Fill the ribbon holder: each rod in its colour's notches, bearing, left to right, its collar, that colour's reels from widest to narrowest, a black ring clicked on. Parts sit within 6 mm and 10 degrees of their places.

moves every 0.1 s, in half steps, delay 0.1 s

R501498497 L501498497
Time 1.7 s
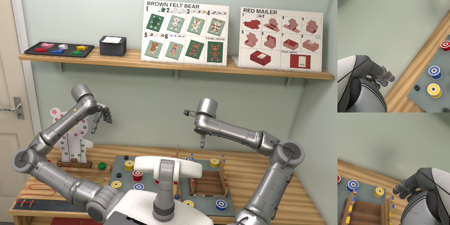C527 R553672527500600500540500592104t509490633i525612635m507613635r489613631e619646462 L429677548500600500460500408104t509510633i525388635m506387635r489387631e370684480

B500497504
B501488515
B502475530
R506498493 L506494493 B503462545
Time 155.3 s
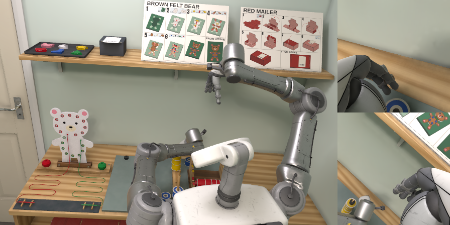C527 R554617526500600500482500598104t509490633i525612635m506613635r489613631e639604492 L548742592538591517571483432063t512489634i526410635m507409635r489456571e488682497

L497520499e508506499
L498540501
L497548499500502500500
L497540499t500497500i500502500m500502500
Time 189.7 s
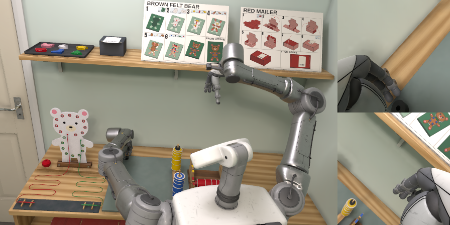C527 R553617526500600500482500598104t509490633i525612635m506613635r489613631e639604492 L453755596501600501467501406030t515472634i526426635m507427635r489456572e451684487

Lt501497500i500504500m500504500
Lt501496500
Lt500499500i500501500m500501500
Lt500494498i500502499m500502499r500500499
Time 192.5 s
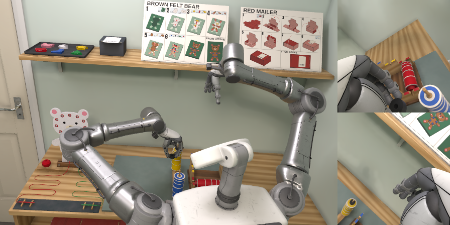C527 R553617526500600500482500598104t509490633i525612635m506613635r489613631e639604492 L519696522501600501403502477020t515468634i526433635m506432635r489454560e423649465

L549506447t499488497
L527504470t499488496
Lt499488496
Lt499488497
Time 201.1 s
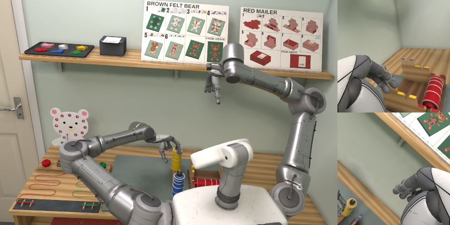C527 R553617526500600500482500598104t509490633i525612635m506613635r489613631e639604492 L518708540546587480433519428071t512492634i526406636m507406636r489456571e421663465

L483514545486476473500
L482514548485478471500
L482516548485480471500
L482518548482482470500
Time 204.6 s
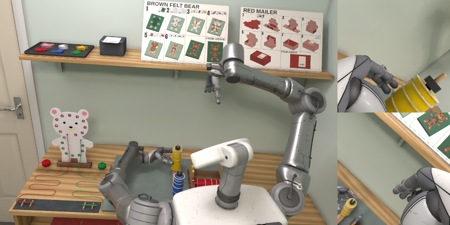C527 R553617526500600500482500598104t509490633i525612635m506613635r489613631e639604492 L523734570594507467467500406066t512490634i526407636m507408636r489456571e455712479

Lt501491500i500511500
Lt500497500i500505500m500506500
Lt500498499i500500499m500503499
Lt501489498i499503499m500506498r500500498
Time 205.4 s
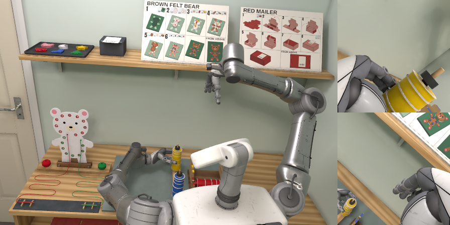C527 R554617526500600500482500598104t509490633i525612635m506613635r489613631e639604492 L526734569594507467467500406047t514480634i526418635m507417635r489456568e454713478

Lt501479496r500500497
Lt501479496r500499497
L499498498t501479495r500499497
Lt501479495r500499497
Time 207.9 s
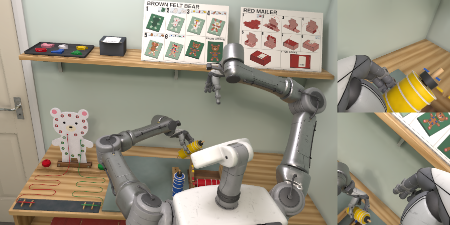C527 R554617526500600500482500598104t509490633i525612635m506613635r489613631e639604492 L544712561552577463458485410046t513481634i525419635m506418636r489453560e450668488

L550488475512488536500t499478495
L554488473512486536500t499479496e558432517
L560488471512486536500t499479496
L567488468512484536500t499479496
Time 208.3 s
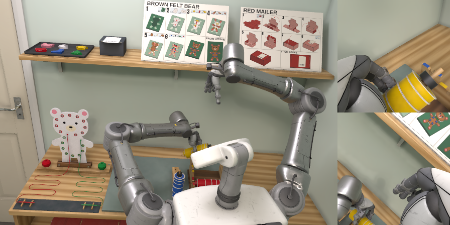C527 R554617526500600500482500598104t509490633i525612635m506613635r489613631e639604492 L554711557532591474469484406046t514480634i526419635m506418636r489453560e458653491

L567490468509482535500t499479496
L558492472506480534500t499479495
L547494476506480534500t499479495m501513496
L534496483506478534500t498479496
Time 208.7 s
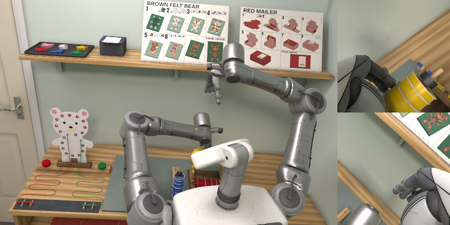C527 R554617526500600500482500598104t509490633i525612635m506613635r489613631e639604492 L566709552511598483485484402046t513481634i526419635m506418636r489453560e476643494

L521522488504482528500t498479496
L509562495502488516500t498479496e553522510
L501582497500494506500t498478496
L497574499t498478496
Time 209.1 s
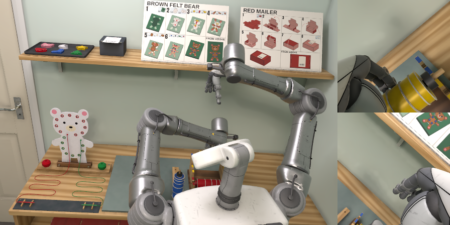C527 R554617526500600500482500598104t509490633i525612635m506613635r489613631e639604492 L570715550494599486500486401046t513481634i526420635m507418635r489453560e492640495

L497548497t498478496
L499520496t498478495
Lt498478495
Lt498478495
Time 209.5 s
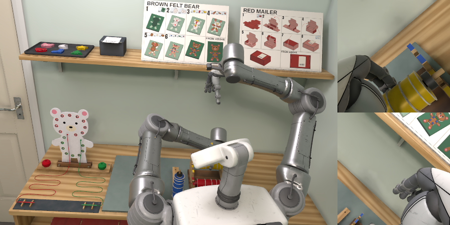C527 R554617526500600500482500598104t509490633i525612635m506613635r489613631e639604492 L570726550494599486501486401046t513481634i526420635m507418635r489453560e493647497

Lt498478495
Lt498478495
Lt498478495
L496496500t498478495
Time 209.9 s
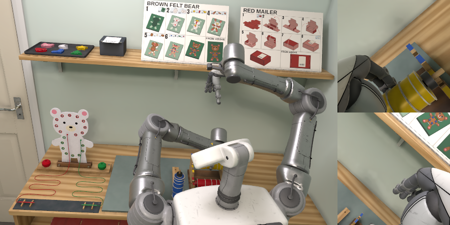C527 R554617526500600500482500598104t509490633i525612635m506613635r489613631e639604492 L570726550494599486501486401046t513481634i526420635m507418635r489453560e493647497

Lt498479495
Lt498479495
Lt498478496
Lt498478496
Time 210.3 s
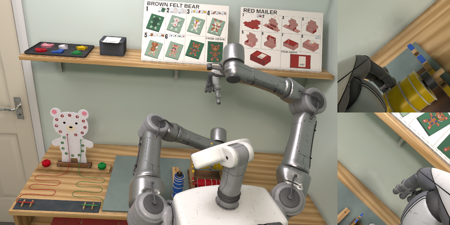C527 R554617526500600500482500598104t509490633i525612635m506613635r489613631e639604492 L570726550494599486501486401046t513481634i526420635m507418635r489453560e493647497

L499500496t498478496
L497512497501500502500t498478495
L495524498500498504500t498478495
L497530497t498478495
L497528497501500502500t498478495
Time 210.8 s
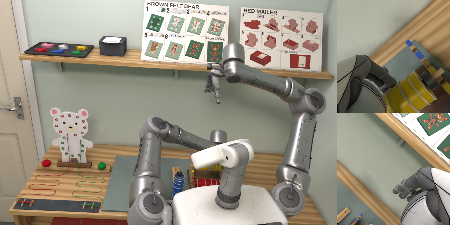C527 R554617526500600500482500598104t509490633i525612635m506613635r489613631e639604492 L569730550492599486502486401046t513481634i526420635m507418635r489453560e494649497

L497526497t498478495e505514502
L497526497t498484497i499506499m499510497
L501524497t499495499i500502499m500503499
L499524496t500501500i500499500m501500500
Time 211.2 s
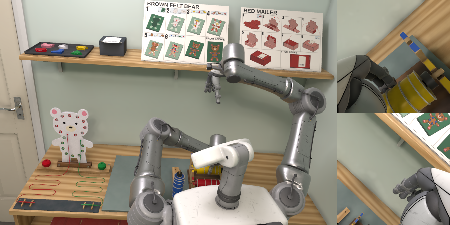C527 R554617526500600500482500598104t509490633i525612635m506613635r489613631e639604492 L569736550491599486502486401047t513481634i526419635m507418635r489453560e495651498

Lm501499500
L497504499i500499500
Lt500501500i500499500m500499500
Lt500502500i500497500m500497500
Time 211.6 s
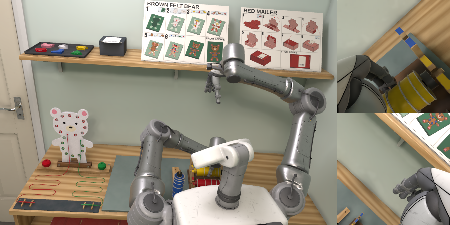C527 R554617526500600500482500598104t509490633i525612635m506613635r489613631e639604492 L569739550491599486502486401050t513483634i526418635m508416636r489453560e495654498

Lt499505500i500493500m499495500r500502503
Lr500503507
Lt500502500r500503507
Li499499500r500501506
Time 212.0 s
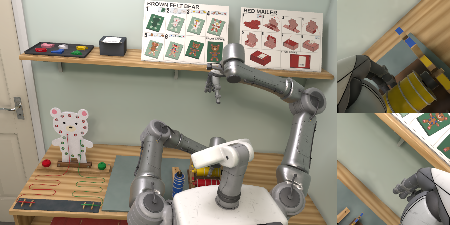C527 R554617526500600500482500598104t509490633i525612635m506613635r489613631e639604492 L569739550491599486502486401060t512487634i526411635m507411636r489456565e495654498

Lr500500504
Lr500500503
hold
hold
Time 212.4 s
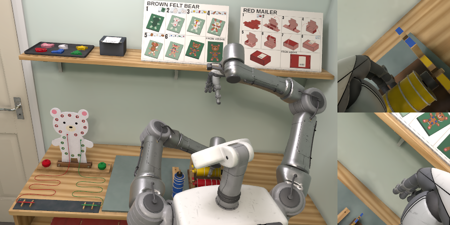C527 R554617526500600500482500598104t509490633i525612635m506613635r489613631e639604492 L569739550491599486502486401061t512487634i525411635m507411636r489456571e495654498

hold
L500476500
L501450504
L505422507
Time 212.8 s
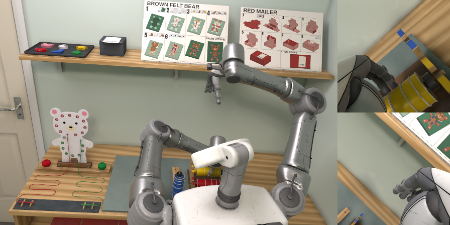C527 R554617526500600500482500598104t509490633i525612635m506613635r489613631e639604492 L570736550492599486502486401061t512487634i525411635m507411636r489456571e495653498

L505406507e507448491
L503398503e504442488
L500394500e501442487
L499396498e499448485
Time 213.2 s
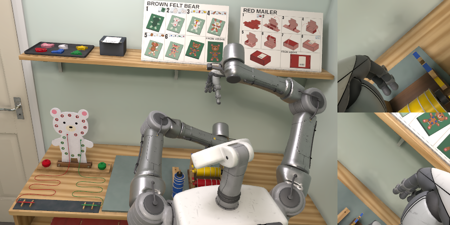C527 R554617526500600500482500598104t509490633i525612635m506613635r489613631e639604492 L570717552492599486502486401060t512487634i525411635m507411636r489456571e495643496

L499400498e503452484
L499420498e504464488
L497442497
L499470496
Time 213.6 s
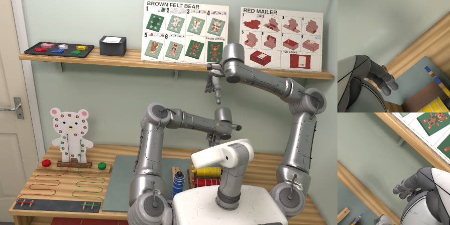C527 R554617526500600500482500598104t509490633i525612635m506613635r489613631e639604492 L571699552492599486502486401060t512487634i525411635m507411636r489456571e495632493

hold
L499498498
hold
hold
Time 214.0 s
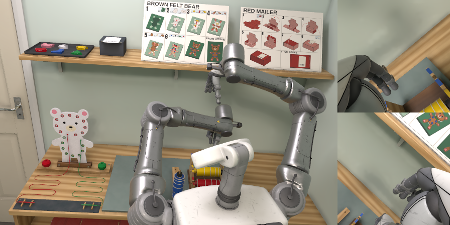C527 R554617526500600500482500598104t509490633i525612635m506613635r489613631e639604492 L571697552491599486502486401060t512487634i525411635m507411636r489456571e495631492

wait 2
L498498494
hold
L499498496
hold
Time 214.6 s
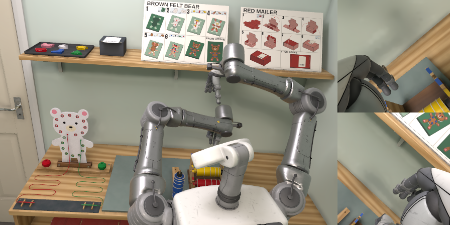C527 R554617526500600500482500598104t509490633i525612635m506613635r489613631e639604492 L571697552491599486502486401060t512487634i525411635m507411636r489456571e495631492

hold
B496500500
B485500500
B474500500
B471500500
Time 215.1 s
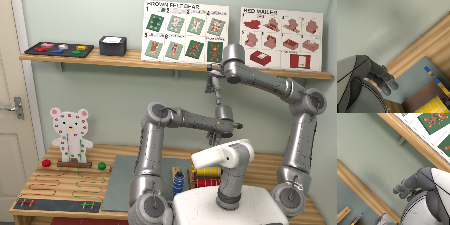C527 R554618524500600499482501598104t509490633i525612635m506613635r489613631e639604490 L571698550491599485502486401060t512487634i525411635m507411636r489456571e496631490

B481500500
hold
hold
hold
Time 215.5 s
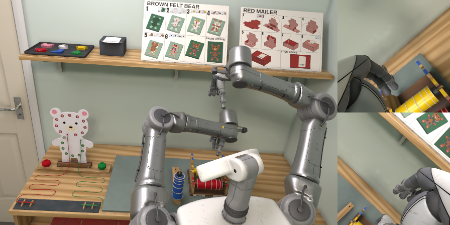C527 R556616514500600501482499598104t509490633i525612635m506613635r489613631e641604482 L573696540491599487502487401060t512487634i525411635m507411636r489456571e497631482

hold
hold
hold
hold
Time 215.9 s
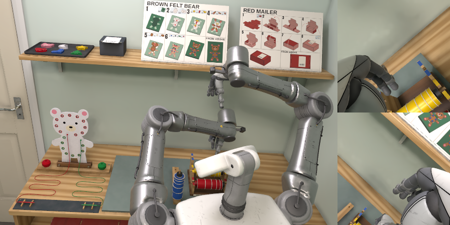C527 R556617516500600500481500598104t509490633i525612635m506613635r489613631e641604482 L573697542491599486502486401060t512487634i525411635m507411636r489456571e497630483

hold
hold
hold
L476496488499502492500t500502500i500498500m500498500
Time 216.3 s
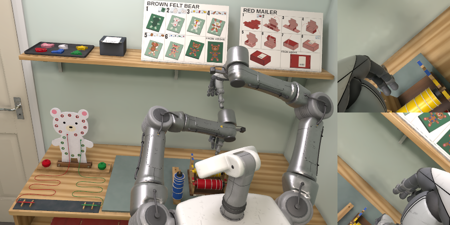C527 R556617517500600500482500598104t509490633i525612635m506613635r489613631e641604482 L572697542491599486502486401060t512487634i525411635m507411636r489456571e497631483

L452496480498504484500t499506500i500494500m500494500
L427498476496504474500i500495500m500495500
L418500475494506466500
L418500475492506462500t500501500e362532475
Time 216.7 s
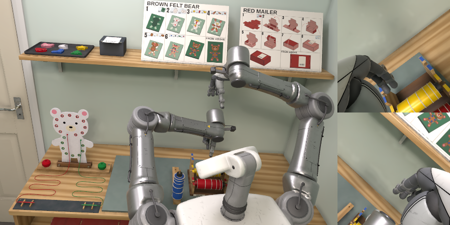C527 R556617516500600500481500598104t509490633i525612635m506613635r489613631e641604482 L563697539504599484498485401071t512492634i525406635m507406636r489456571e483632482

L422500476492506462500e370538468
L429498476492508462500e378540460
L431502477492508462500
L434504478492508462500
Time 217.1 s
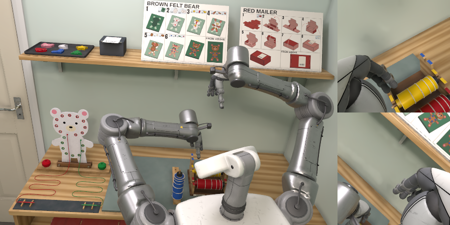C527 R556617516500600500482500598104t509490633i525612635m506613635r489613631e641604482 L549697534529593479488482402071t511493634i525406635m507406636r489456571e456638476

L437506479492506462500
L442510481492506462500
L444514483492508462500
L449520483492508462500
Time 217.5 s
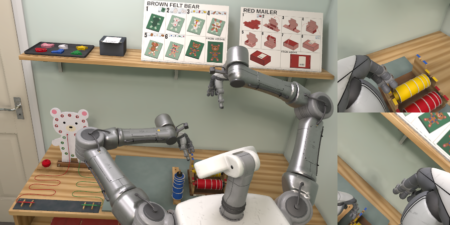C527 R555617516500600500482500598104t509490633i525612635m506613635r489613631e641604482 L537698530551582472478481404071t511493634i525406635m507406636r489456571e436649466

L451524484494508462500
L454530485495506463500
L456536485493506464500
L458542486493508464500
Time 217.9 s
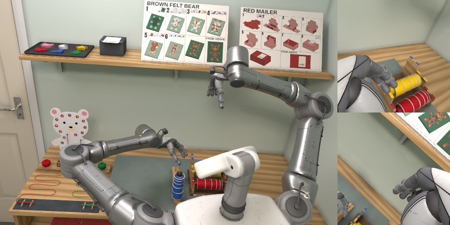C527 R555617516500600500482500598104t509490633i525612635m506613635r489613631e641604482 L528703527568565466469484406071t511493634i525406635m507406636r489456571e424662457

L461546487492508462500
L463550488494508462500
L465554487494506462500e498610471
L466560485493506464500
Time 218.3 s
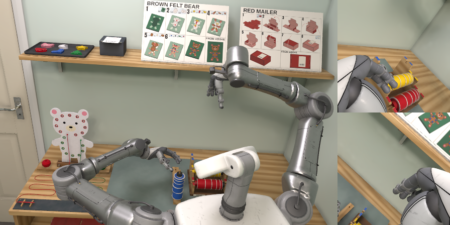C527 R555617516500600500482500598104t509490633i525612635m506613635r489613631e641604482 L520712525581543460460489409071t511493634i525406635m507406636r489456571e419681449

L471562485493508464500
L480570486493508464500
L489574487495508463500
L500566487495506470500
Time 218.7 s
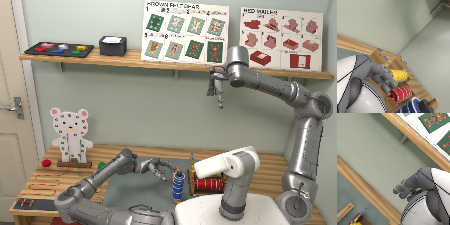C527 R555617516500600500482500598104t509490633i525612635m506613635r489613631e641604482 L515725522587519454454496411071t511493634i525406635m507406636r489456571e422704444

L507552491497504480500
L509528495498502490500
hold
hold
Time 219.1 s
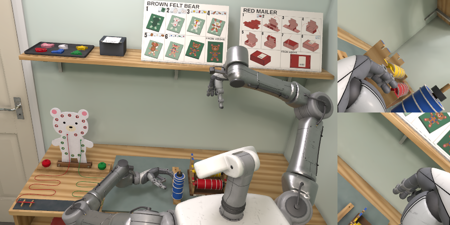C527 R555617516500600500482500598104t509490633i525612635m506613635r489613631e641604482 L515733520587506452452501412071t511493634i525406635m507406636r489456571e429718441

hold
L501498497
L503498497
L515500490
L528500483
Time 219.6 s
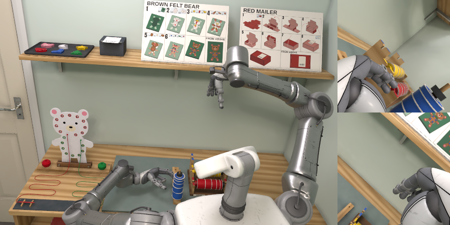C527 R555617516500600500482500598104t509490633i525612635m506613635r489613631e641604482 L516733520587507452452500412071t511493634i525406635m507406636r489456571e429718441

L539500479
L541500478t500498500i500502500m500502500
L539502479498500501500t501495500i500505500m500505500
L533502481t501491500i500508500m500508500
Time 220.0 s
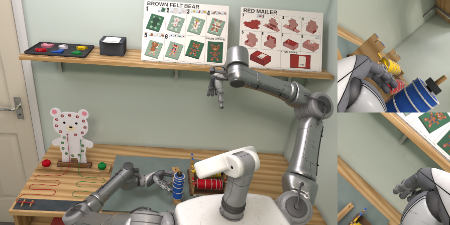C527 R555617516500600500482500598104t509490633i525612635m506613635r489613631e641604482 L523734516587507452452500413069t512492634i525407635m507407636r489456571e429720440

L521500488t502490500i500510500m500510500
Lt502489500i500511500m500511500
Lt500496500i500502500m500502499
Lt500490498i500503499m500504498r500500498
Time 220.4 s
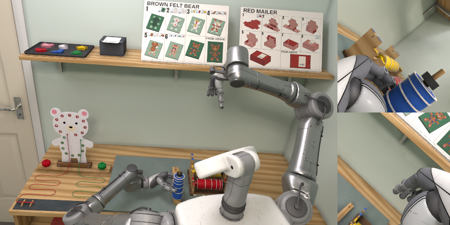C527 R555617516500600500482500598104t509490633i525612635m506613635r489613631e641604482 L527734514587507452451500413050t513483634i525418636m507417636r489456571e430721440

Lt501481497i499506499m500507498r500500497
Lt501481497i499508499m500509498r500500497
Lt501480496i499511498m500513497r500500497
Lt501480496i499512498r500500497
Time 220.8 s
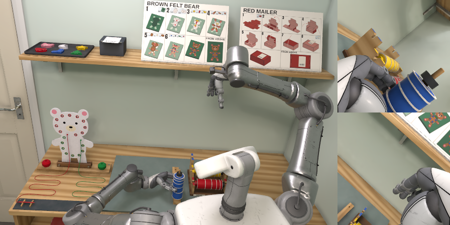C527 R555617516500600500482500598104t509490633i525612635m506613635r489613631e641604482 L527734514587507452451500413047t514480634i525417635m507416635r489456568e430721440

Lt501480496r500500497
Lt501479496r500499497
Lt501479496r500499497
L504500499t501479496r500499497
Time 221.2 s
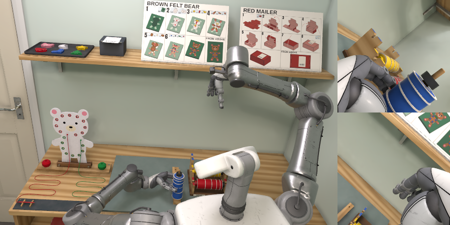C527 R555617516500600500482500598104t509490633i525612635m506613635r489613631e641604482 L527734514587507452451500413047t514480634i526418635m507417635r489456564e430721440

Lt501479496
Lt501479496i499510499r500499498
Lt501479496
Lt501479496r500499499
L501488497t501479495
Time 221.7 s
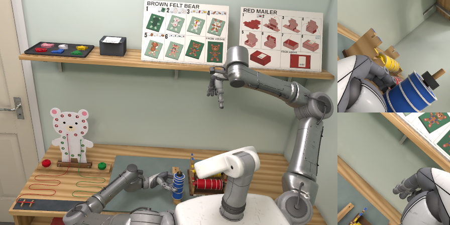C527 R555617516500600500482500598104t509490633i525612635m506613635r489613631e641604482 L527734515587507452451500413047t514480634i526419635m507417635r489454561e430721440

L501468497t501479495
L502448499502500506500t501479495
L501434497502500512500t501479496
L504430500504496522500t501479496
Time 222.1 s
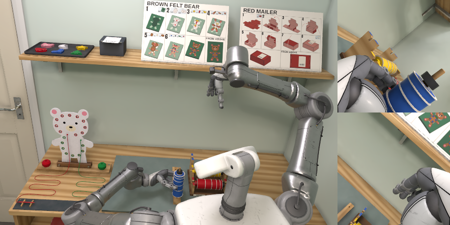C527 R555617516500600500482500598104t509490633i525612635m506613635r489613631e641604482 L527729515587508452452499413047t514480634i526419635m507417635r489454560e428718441

L508436503505494530500t501479496e463392527
L516446513507494536500t501479496
L524460523508494538500t501479496
L532470533509492540500t501479496
